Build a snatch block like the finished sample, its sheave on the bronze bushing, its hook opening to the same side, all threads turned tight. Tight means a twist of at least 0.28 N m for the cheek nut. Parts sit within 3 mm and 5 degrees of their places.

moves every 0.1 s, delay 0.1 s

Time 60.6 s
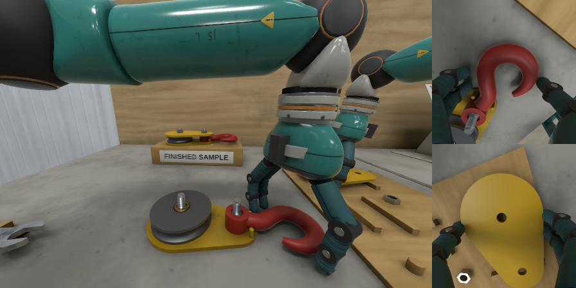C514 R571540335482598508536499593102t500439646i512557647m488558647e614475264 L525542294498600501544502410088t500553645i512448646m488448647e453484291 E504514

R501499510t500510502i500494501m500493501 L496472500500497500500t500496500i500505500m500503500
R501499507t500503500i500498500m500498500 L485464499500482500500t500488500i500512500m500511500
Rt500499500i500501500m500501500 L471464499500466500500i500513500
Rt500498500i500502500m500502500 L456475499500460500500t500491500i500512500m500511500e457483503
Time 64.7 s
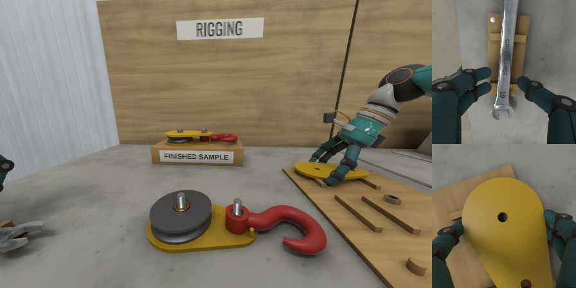C514 R572541339456588516535500594102t500439645i512559647m488558646e619482258 L416534288500600500506500600034t500526645i512475647m488475646e365460236 E504514

Rt500529501i500479502m500479502
Rt500529500i500476500m500477500
R499499500t500531499m500477500
R499496500501500500500
R499492500
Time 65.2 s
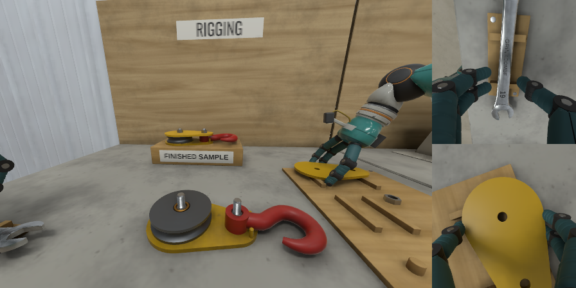C514 R572541338456588516535501594099t500440646i512558647m488556647e619482258 L416534288500600500506500600034t500526645i512475647m488475646e365460236 E504514

R500488500
R500485500
R500485500
R500489500
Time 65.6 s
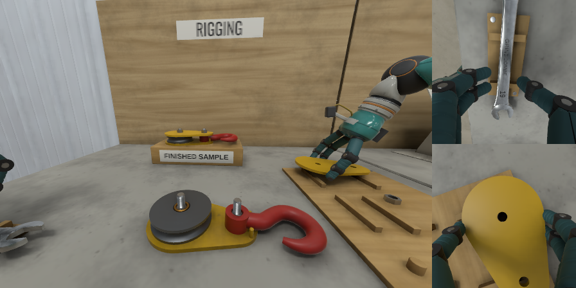C514 R572537338456588517535500594099t500440646i512557647m488556647e620481257 L416534288500600500506500600034t500526645i512475647m488475646e365460235 E504514

hold
hold
R497487499
R492476496
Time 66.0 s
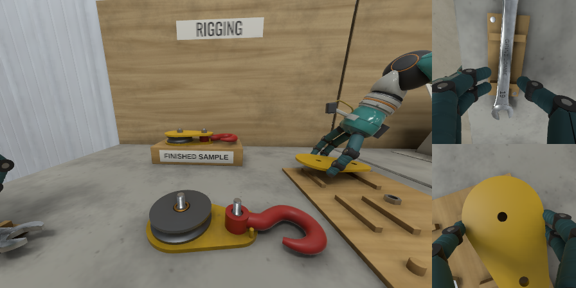C514 R572535338456588517535500594099t500440646i512557647m488556647e620480257 L416534288500600500506500600034t500526645i512475647m488475646e365460235 E504514

R479475490500500499500
R466483483499501498500
R458491479
R456495478499501499500
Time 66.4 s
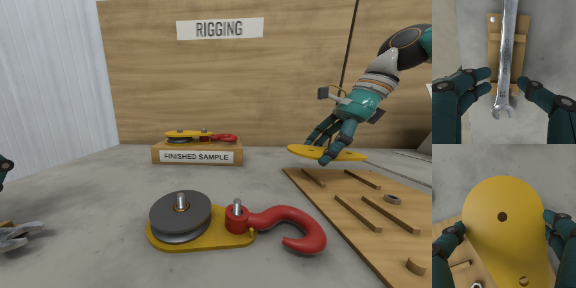C514 R560526333457589517536500593099t500440646i512557647m488556647e620475257 L416534288500600500506500600034t500526645i512475647m488475646e365460236 E504514

R455498478499501499500e494494507
R455498479499501499500e491494509
R455498479500501499500e489496511
R455498478500501499500e487497513
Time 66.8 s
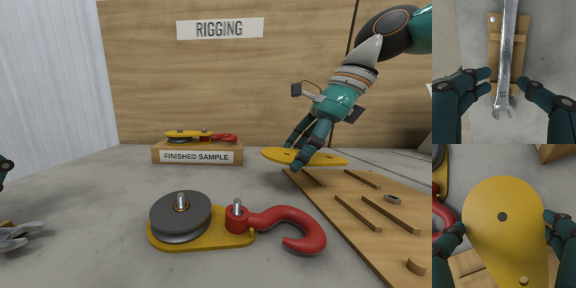C514 R541526323458589516538501593099t500440646i512557647m488556647e618473260 L416534288500600500506500600034t500526645i512475647m488475646e365460236 E504514

R455499477499501499500e483498516
R455498478499501499500e480497517
R455497479500501499500e477497519
R455498478499501499500e474498520
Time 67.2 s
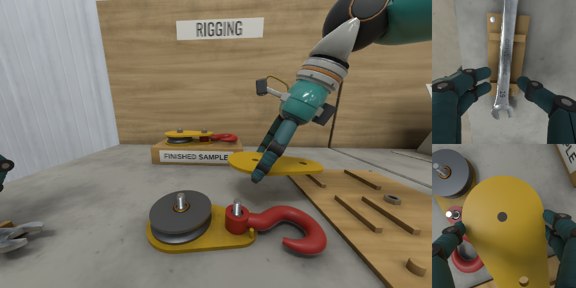C514 R521526313459590516539501592099t500440646i512557647m488556647e611473266 L416534288500600500506500600034t500526645i512475647m488475646e365460235 E504514

R455499478499501499500e471499520
R455497479500501499500e468497519
R457500479499501499500e466498518
R461502480499502499500
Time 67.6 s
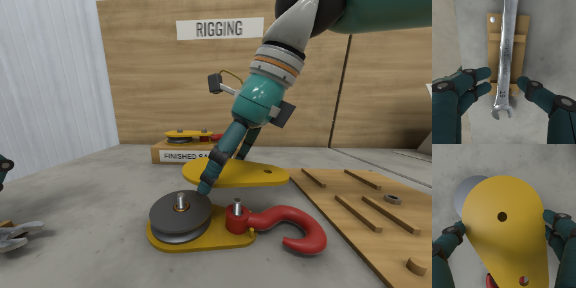C514 R501526304461591516541501591099t500440646i512557647m488556647e598472275 L416534288500600500506500600034t500526645i512475647m488475646e365460236 E504514

R473507486
R485511492
R495507498
R500501499
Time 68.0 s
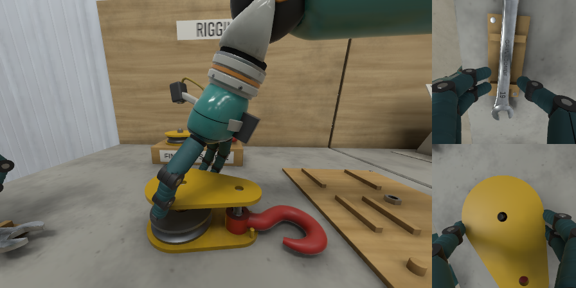C514 R491530298462591516542502591099t500440646i512557647m488556647e588474280 L416534288500600500506500600034t500526645i512475647m488475646e365460236 E504514

hold
hold
hold
R500500499500500499500
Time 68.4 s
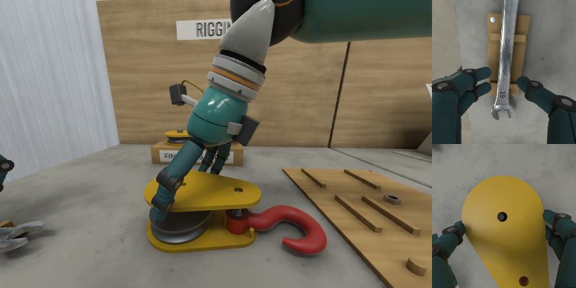C514 R491530298461591516542502591099t500440646i512557647m488556647e588474280 L416534288500600500506500600034t500526645i512475647m488475646e365460236 E504514

R499502497
R499503497499500499500
R500504498t500530499i500476501
R500504499
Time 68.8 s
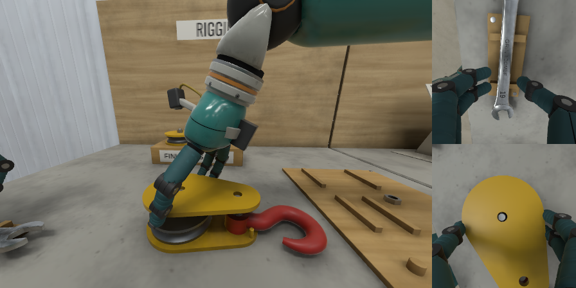C514 R491532298462591515542502591099t500440646i512557647m488556647e587475280 L416534288500600500506500600034t500526645i512475647m488475646e365460236 E504514

R500504499
R500504500
R500504500
R500503500
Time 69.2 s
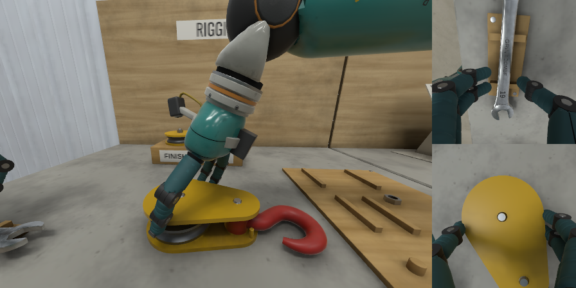C514 R491534298462591515542503591099t500440646i512557647m488556647e587476280 L416534288500600500506500600034t500526645i512475647m488475646e365460236 E504514

R501503500
R501504500
R500504499
R500504499
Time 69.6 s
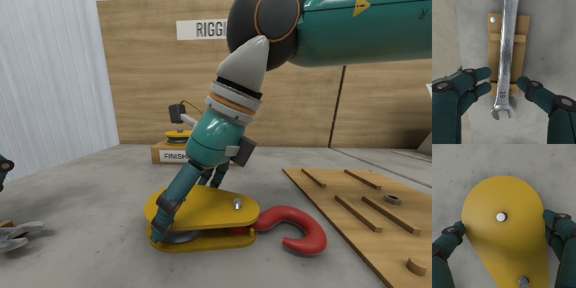C514 R491537298462591515542502591099t500440646i512557647m488556647e587478280 L416534288500600500506500600034t500526645i512475647m488475646e365460236 E504514

R500503500
R501501500
R501501500500500499500
hold
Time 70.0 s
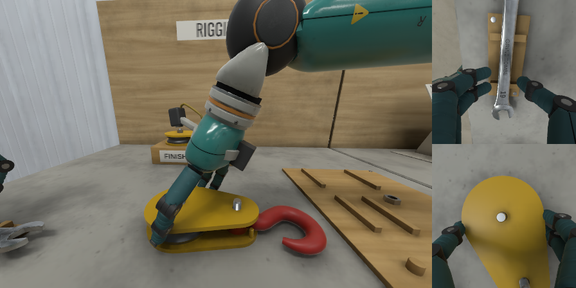C514 R491538298462591515542502591099t500440646i512557647m488555647e587479280 L416534288500600500506500600034t500526645i512475647m488475646e365460236 E504514

R500503500t500527500i500481501m500485501
Rt500523500i500483501
Rt500513503i500491503m500492503
Rt500502503i500501503m500501502
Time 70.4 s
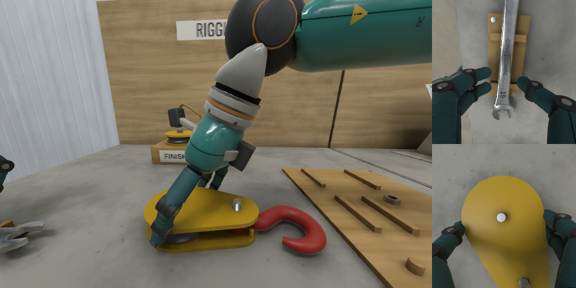C514 R490538298462591516542502591099t500440646i512558647m488556647e586479280 L416534288500600500506500600034t500526645i512475647m488475646e365460236 E504514

Rt500490501i500509501m500514500
Rt500488500i500514499
Rt500490499i500513498
R500499500t500495499m500508498
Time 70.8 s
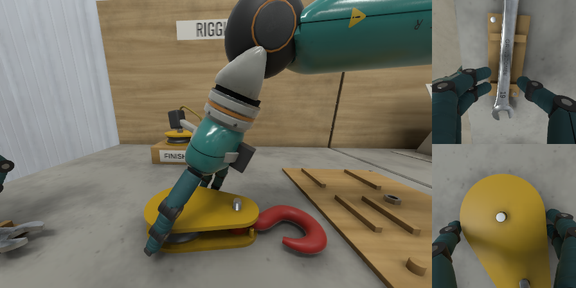C514 R491539298463592515542502591117t500432647i512566648m488566648e586479280 L416534288500600500506500600034t500526645i512475647m488475646e365460236 E504514

Rt500495498m500505499
Rt500497498
R500495500t500498499
R500488500
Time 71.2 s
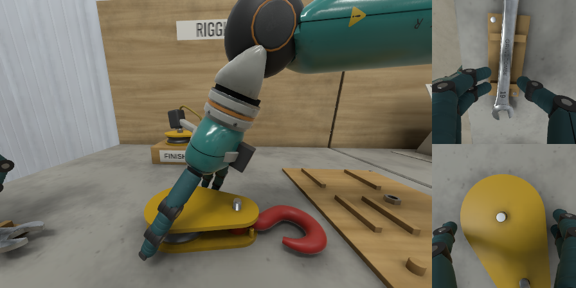C514 R491539298463592515542502591126t500425646i512573647m488574647e586479280 L416534288500600500506500600034t500526645i512475647m488475646e365460236 E504514

R503481500500502500500
R508476500499504500500t500501500m500499500
R515476502499510498500t500510500i500491500m500491500
R524480503498517496500t500512500i500488500m500488500
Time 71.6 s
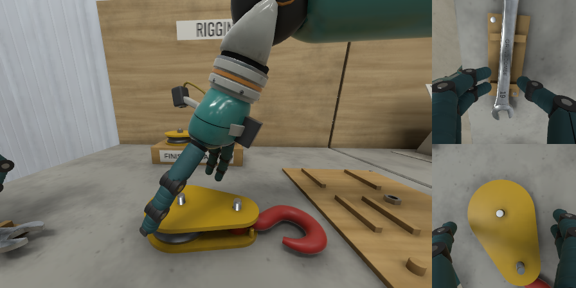C514 R493530298464592517546502589126t500426645i512573647m488573647e588474280 L416534288500600500506500600034t500526645i512475647m488475646e365460236 E504514

R530487503497520496500t500511500m500489500
R533494503497519496500t500508499i500491499m500490499
R534498504497518496500t500506500i500490500m500489500
R535499505497517497500t500506500i500489500m500489500
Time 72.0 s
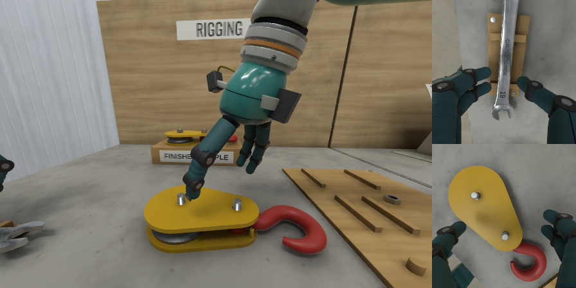C514 R505525299474594521567502574105t500439646i512561647m488560647e594468277 L416534288500600500506500600034t500526645i512475647m488475646e365460236 E504514

R535500505497517497500t500506500i500489500m500488500e519491489
R534500504497516497500t500507500i500489499m500489497
R534499504497516497500t500508500i500489494m500489492
R534499504496516498500t500508500i500488489m500487486
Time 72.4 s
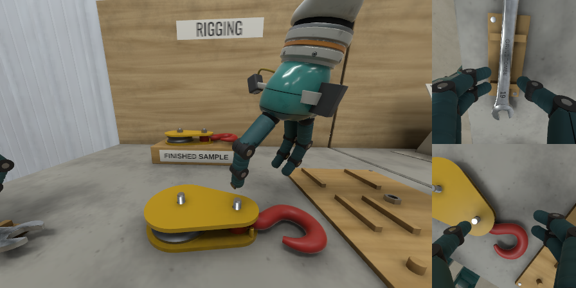C514 R520525301483596523584502554084t500446646i512547647m488546646e603465272 L416534288500600500506500600034t500526645i512475647m488475646e365460236 E504514

R535500505496517498500t500508498i500488485m500488487
R535500505496517498500t500509494i500489489m500489491
R534500505496516498500t500509491i500490494m500490496
R534500504496516498500t500510488i500491498m500492499
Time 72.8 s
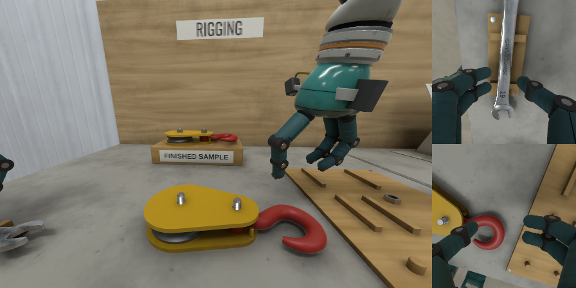C514 R535525304492598520595502531058t500456644i512531633m488530632e610464266 L416534288500600500506500600034t500526645i512475647m488475646e365460236 E504514

R535500504496516499500t500511489i500494499
R535500505496516499500t500509493
R535500505496517499500t500507497i500498500
R534500504496516500500t500506499i500499500e511495486
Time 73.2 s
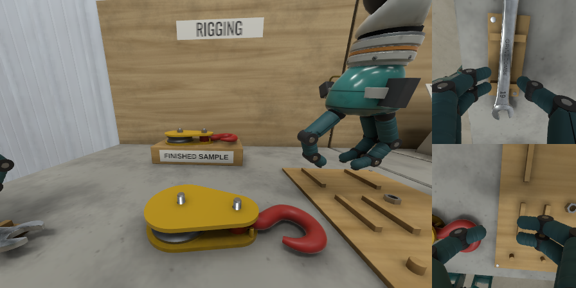C514 R551525306498599515600501507037t500469630i512524631m488523631e617463260 L416534288500600500506500600034t500526645i512475647m488475646e365460236 E504514

R535500505496516500500t500502501
R535500505496516500500t500504500
R535502504496517500500
R534503505496518501500
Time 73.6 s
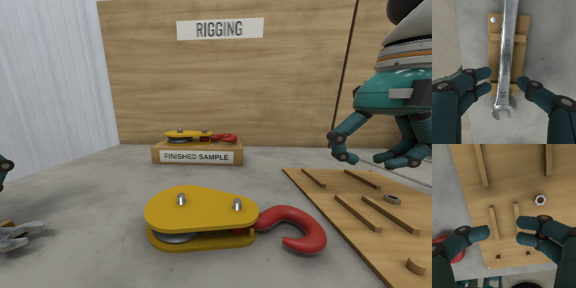C514 R568525308501600509598501479031t500475630i512523631m488522631e622462254 L416534288500600500506500600034t500526645i512475647m488475646e365460236 E504514

R533508505495520501500
R530515504495521501500
R522521503496517501500
R514525502498510501500
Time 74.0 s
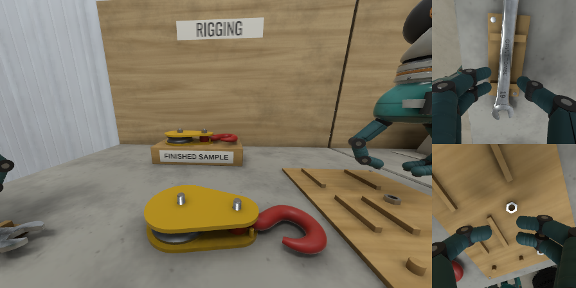C514 R582530310500600501587500451029t500476630i512523631m488522631e625463250 L416534288500600500506500600034t500526645i512475647m488475646e365460236 E504514

R507524501500504500500
R502519500
R500512500500500500500
hold
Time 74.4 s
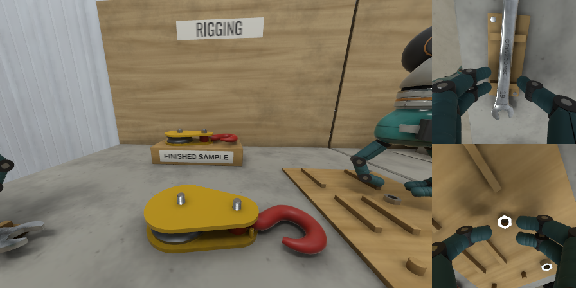C514 R584539310500600500584500446029t500477630i512523631m488522631e626467249 L416534288500600500506500600034t500526645i512475647m488475646e365460236 E504514

hold
hold
R499500500
R499502500
R499505501
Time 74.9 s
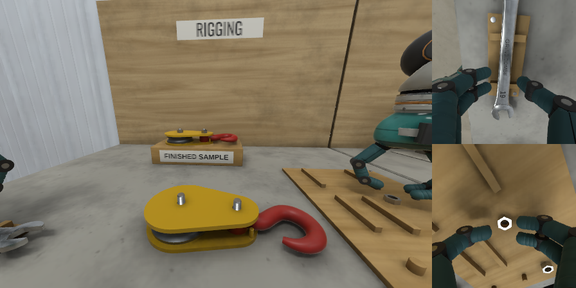C514 R584540310500600500584500446029t500477630i512523631m488522631e626468250 L416534288500600500506500600034t500526645i512475647m488475646e365460236 E504514

R500506501
R500506500
R500506500
R500505500
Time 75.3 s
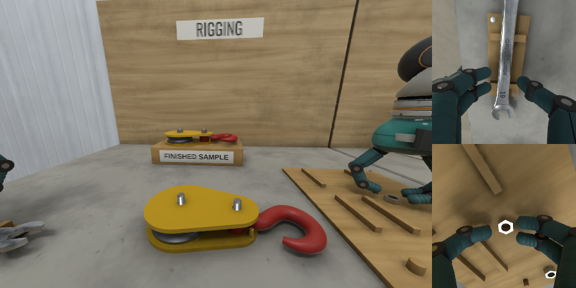C514 R584542310500600500584500446029t500477630i512523631m488522631e626469250 L416534288500600500506500600034t500526645i512475647m488475646e365460236 E504514

R501505500
R501506500
R500506500e499499501
R500506500
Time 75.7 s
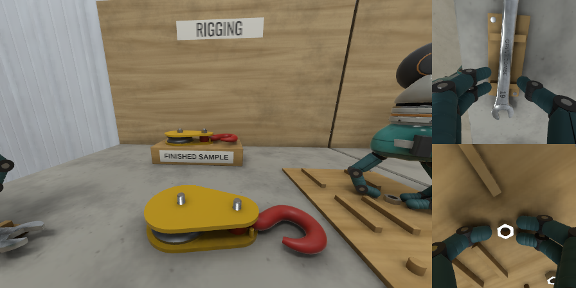C514 R584545310500600500584500446029t500477630i512523631m488522631e626470250 L416534288500600500506500600034t500526645i512475647m488475646e365460236 E504514

R500505500
R500500500
hold
Rt500499500
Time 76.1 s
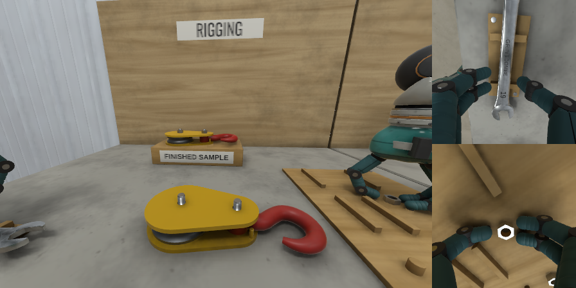C514 R584545310500600500584500446028t500477629i512523630m488522630e625470251 L416534288500600500506500600034t500526645i512475647m488475646e365460236 E504514

hold
L500499500
Rm500501500
hold
R500501500
R500502500t500505500i500495500m500495500
hold
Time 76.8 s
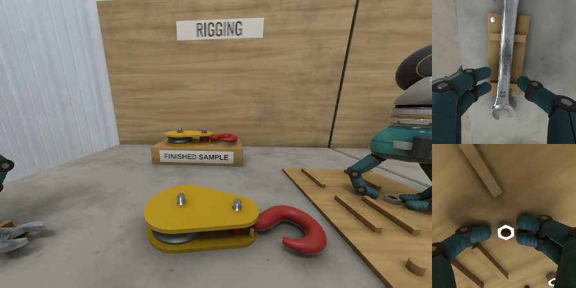C514 R584545310500600500584500446029t500476629i512523630m488523630e625470250 L416534288500600500506500600034t500526645i512475647m488475646e365460236 E504514

hold
R500502500t500503500i500496500m500495500
Ri500496501m500496501
Rt500502501i500496501m500496501
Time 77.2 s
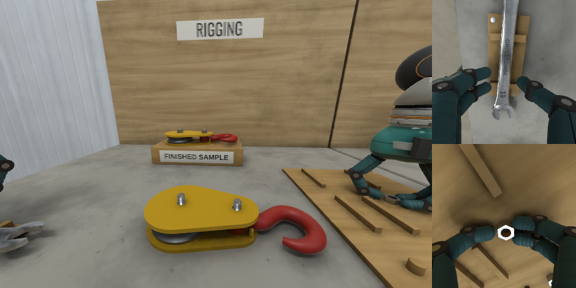C514 R584545310500600500584500446019t500481629i512517630m488517630e625470250 L416534288500600500506500600034t500526645i512475647m488475646e365460236 E504514

Rt500503501i500496501m500496501
Rt500504500i500495500m500495500
Rt500499500i500495500m500495500
Rt500500499i500499499m500499499
Rt500502498i500499498m500499498
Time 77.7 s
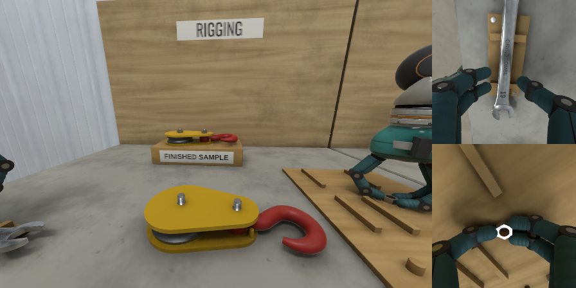C514 R584545310500600500584500446012t500483630i512513631m488513631e625470251 L416534288500600500506500600034t500526645i512475647m488475646e365460236 E504514

Rt500506497i500498498m500498498
R500501500t500505498
R500498500i500497499m500497499
R500493500t500504499i500496499m500496499
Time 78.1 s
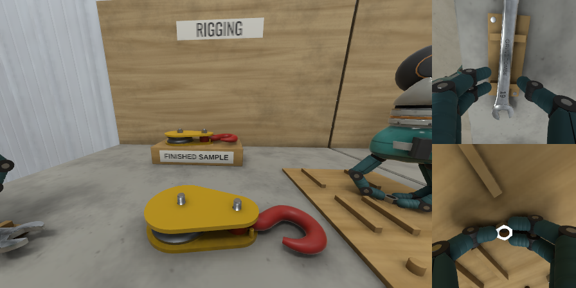C514 R584545310500600500584500446012t500484628i512513630m488513630e625470250 L416534288500600500506500600034t500526645i512475647m488475646e365460236 E504514

R499480500
R495470499500496500500
R487468498500480500500
R478472498500463500500
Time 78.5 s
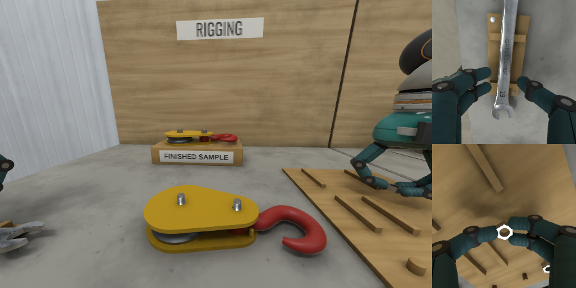C514 R584538310500600500585500448011t500484628i512513630m488512630e626467250 L416534288500600500506500600034t500526645i512475647m488475646e365460236 E504514

R468481498499455500500
R460489498499453500500
R454496497500454500500e482500522
R450499496500453501500e478501524
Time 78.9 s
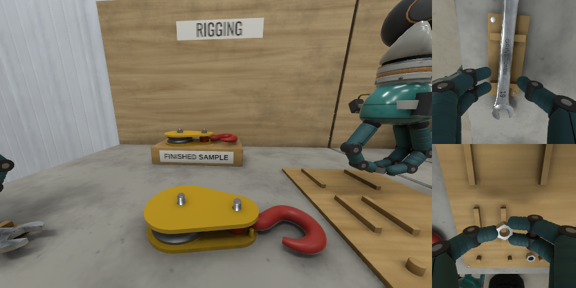C514 R573529309500600500600500498011t500484629i512513630m488512630e621465255 L416534288500600500506500600034t500526645i512475647m488475646e365460236 E504514

R449500495499453501500e475504526
R449500496500453500500e472504526
R449501496500454500500
R449500496500454501500
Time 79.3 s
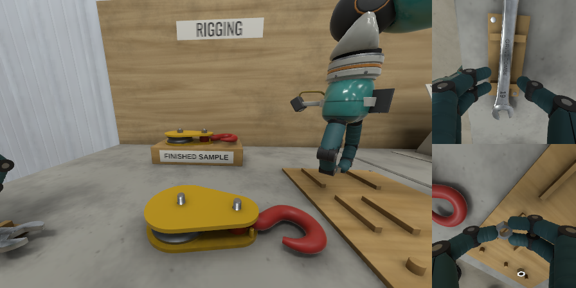C514 R551528307500600500577500564011t500484629i512513630m488512630e610466266 L416534288500600500506500600034t500526645i512475647m488475646e365460236 E504514

R450501496500454501500
R449500496500453501500
R449500496500453501500
R449500496500453500500
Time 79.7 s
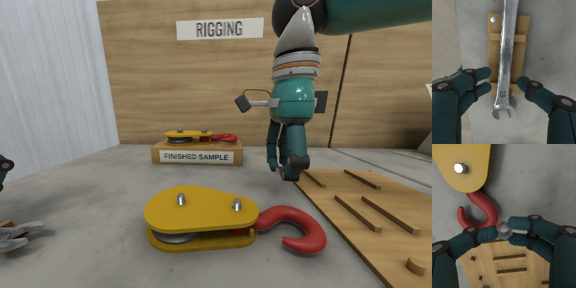C514 R526529305500600500508500600011t500484629i512513630m488512630e595468276 L416534288500600500506500600034t500526645i512475647m488475646e365460236 E504514

R449499495500453500500
R449500495500453501500
R451501496500453501500
R455503496500456501500
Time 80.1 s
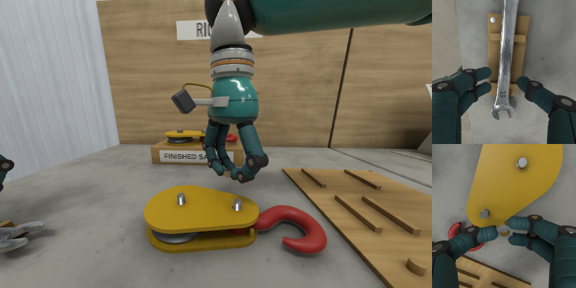C514 R504528303500600500441500581011t500484629i512513630m488512630e576470283 L416534288500600500506500600034t500526645i512475647m488475646e365460236 E504514

R467508497500466501500
R479512498500477500500
R491508499500489500500
R498503500
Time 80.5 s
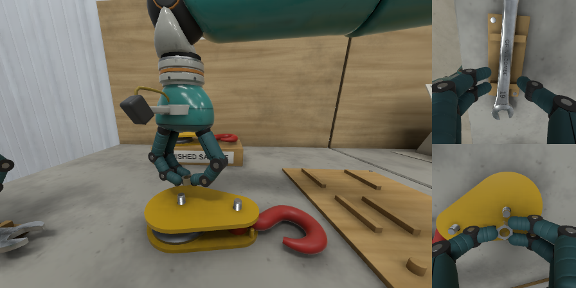C514 R489532302500600500408500540011t500484629i512513630m488512630e561472285 L416534288500600500506500600034t500526645i512475647m488475646e366460236 E504514

hold
hold
R500500499
R499501498
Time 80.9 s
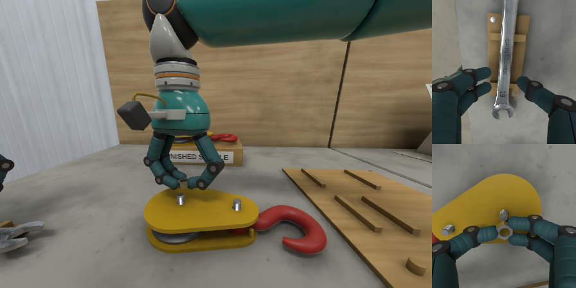C514 R488532302500600500407500538011t500484629i512513630m488512630e561472285 L416534288500600500506500600034t500526645i512475647m488475646e365460236 E504514

R499502496
R499503495
R498503495
R498503496
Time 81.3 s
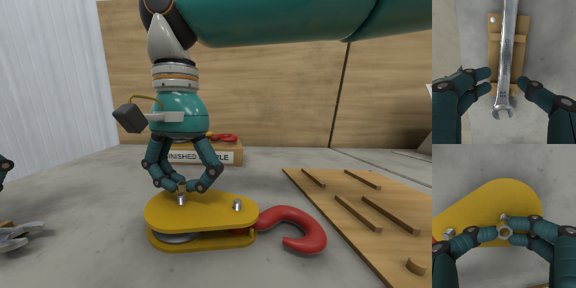C514 R488533300500600500407500538011t500484629i512513630m488512630e561473285 L416534288500600500506500600034t500526645i512475647m488475646e365460236 E504514

R499504498
R500505499
R500505500
R500505500
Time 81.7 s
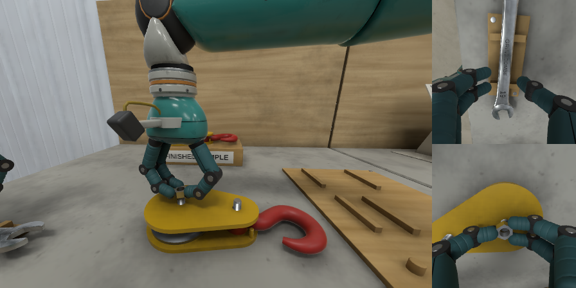C514 R488535299500600500407500538011t500484629i512513630m488512630e561474285 L416534288500600500506500600034t500526645i512475647m488475646e365460236 E504514

R500506500
R500504500
hold
R500500500
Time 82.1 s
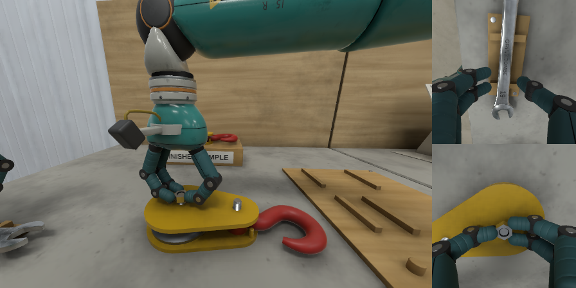C514 R487537299500600500407500538012t500484629i512513630m488512630e561475285 L416534288500600500506500600034t500526645i512475647m488475646e365460236 E504514

hold
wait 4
R501500500500524499500t500508496i500493497m500493497
R501501500501549499500t500509496
R501501500501559499500i500492496m500492496
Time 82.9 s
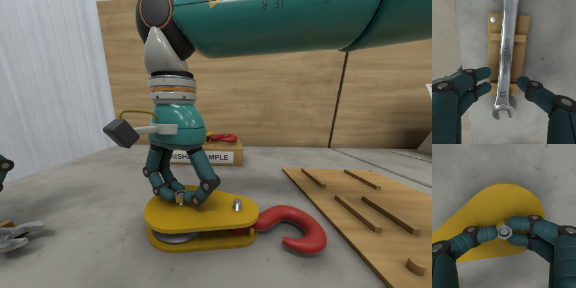C514 R487537299500600500420500560011t500484629i512513630m488512630e560475285 L416534288500600500506500600034t500526645i512475647m488475646e365460236 E504514

R501501500500559500500
R501501500500560500500
R501501500500560500500
R500501500500559499500
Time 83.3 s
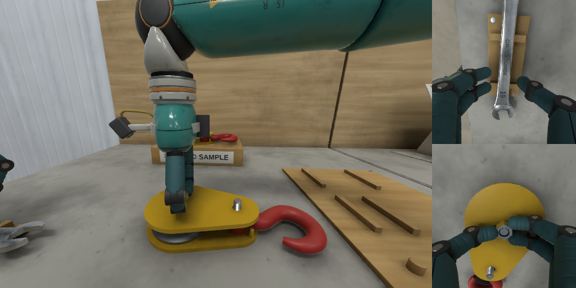C514 R487537299500600500496500600011t500484629i512513630m488512631e561475285 L416534288500600500506500600034t500526645i512475647m488475646e365460236 E504514

R500501500500559499500
R500501499500560500500
R500501499500559500500
R500501499500559500500
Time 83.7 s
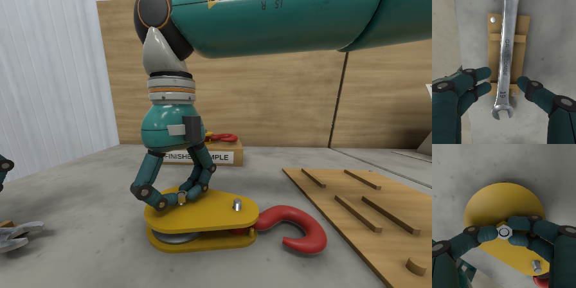C514 R487537299500600500575499566011t500484629i512513630m488512630e560475285 L416534288500600500506500600034t500526645i512475647m488475646e365460236 E504514

R500501500500560500500
R500501500501560500500
R500501500501559500500
R500501500500559500500
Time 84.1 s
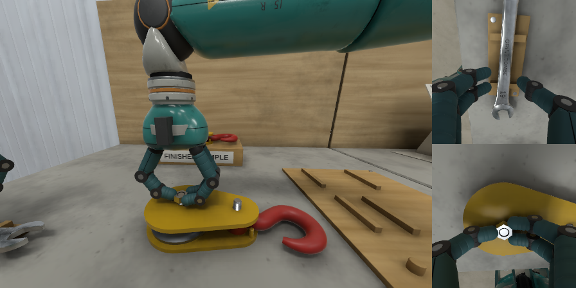C514 R487537299501600500600499493011t500484629i512512630m488512630e560475285 L416534288500600500506500600034t500526645i512475647m488475646e365460236 E504514

R500501500500560500500
R500501500501559500500
R500501500501559500500
R500501500500559500500
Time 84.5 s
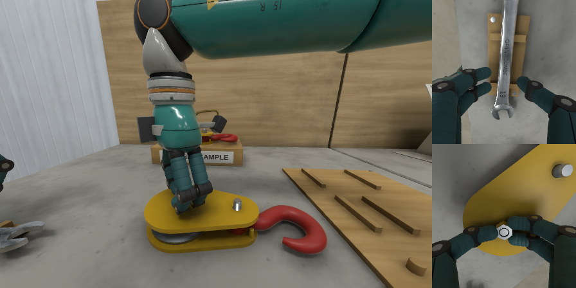C514 R487537299501600500549500413011t500484629i512512630m488512630e560475285 L416534288500600500506500600034t500526645i512475647m488475646e365460236 E504514

R500501500500560500500e501505500
R500501500501559500500
R500501500501559500500t500507496i500494497m500494497
R501501500501559500500t500502499i500498499m500498499
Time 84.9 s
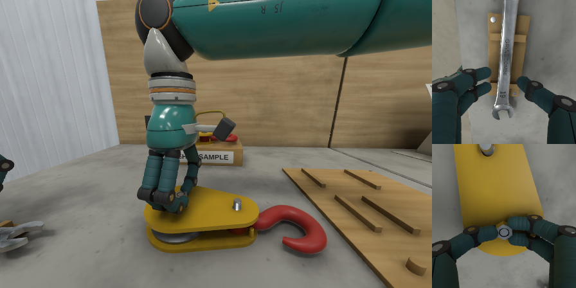C514 R487537299500600500472500404011t500484629i512512630m488512630e560476285 L416534288500600500506500600034t500526645i512475647m488475646e365460236 E504514

R501501500501551499500t500499500i500501500m500501500
R500501500500510499500t500498500i500502500m500502500
R500501500500465500500t500497500i500504500m500503500
R500500499500444501500t500496500i500505500m500504500
